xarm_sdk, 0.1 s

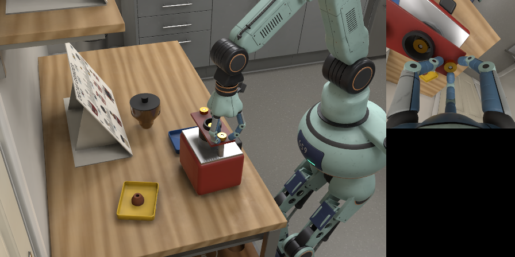R 427 55 217, 1 0 -100, -5 100 0, 33, tips 0 -25 147, 21 13 147, -21 12 146. Base. Camera 895 928 1002, -31 -73 -61, -92 38 2
arm.set_servo_cartesian([427.2, 54.9, 216.8, -179.7, 0.3, -176.9])
arm.set_gripper_position(200)
arm.move_thumb(0.0, -24.8, 146.5)
arm.move_index(21.4, 12.6, 146.7)
arm.move_middle(-21.2, 12.1, 146.1)
base.move(0.0, 0.0, 0.0)

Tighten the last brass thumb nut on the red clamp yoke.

arm.set_servo_cartesian([427.3, 54.9, 216.6, -179.6, -0.2, -146.9])
arm.move_thumb(0.0, -24.9, 146.5)
arm.move_index(20.9, 11.9, 146.6)
arm.move_middle(-20.9, 12.3, 146.1)
base.move(-0.1, 0.0, 0.0)
